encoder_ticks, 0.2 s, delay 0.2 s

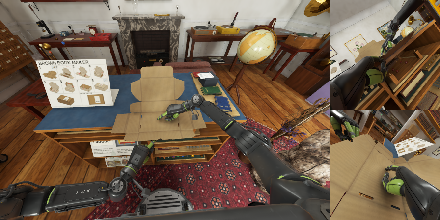R joints 49 27 -52 69 96 -62 -63, 534 -64 829, 3 26 -97, 14 96 26, 0, tips 33 78 95, 29 119 117, 5 40 64, -10 38 59, -22 37 55. L joints 27 48 -93 123 -59 -56 99, 353 58 811, 58 -29 -76, -67 34 -65, 0, tips 32 -78 95, 29 -106 123, 6 -40 64, -10 -38 59, -22 -37 55. Torso joints 419. Base. Head -4 47. Camera 100 -5 1393, 68 -5 -73, -7 -100 0
2604,2352,1459,2838,3137,1347,1329,0,33,78,95,29,119,117,5,40,64,-10,38,59,-22,37,55,2358,2596,995,3449,1382,1405,3175,0,32,-78,95,29,-106,123,6,-40,64,-10,-38,59,-22,-37,55,419,0,0,2048,2003,2582

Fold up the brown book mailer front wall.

2607,2349,1444,2835,3117,1348,1342,0,33,77,95,28,103,124,5,40,64,-10,38,59,-22,37,55,2512,2655,1024,3538,1701,1492,3018,0,32,-78,95,28,-112,121,5,-40,64,-10,-37,59,-22,-38,54,419,0,0,2048,2004,2582
